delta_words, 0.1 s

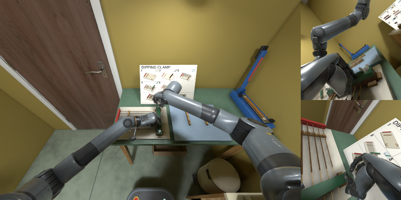R 63 582 503, 7 100 -5, -61 8 79, 7, tips 18 30 108, 25 63 109, 6 44 75, -13 40 66. L 51 599 355, 58 79 20, -75 61 -26, 0, tips 23 -44 81, 24 -50 125, 6 -44 75, -13 -40 67. Base. Head 0 46. Camera 650, 0 73 69, 100 0 0

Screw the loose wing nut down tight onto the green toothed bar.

R left 2 up 1 away 2 tipnear 2 ccw 21 tipright 1t500500499i500500500m500500500r500500500 L left 1 down 7 tipaway 0t500500500i500502498m500500500r500500500 B500500500
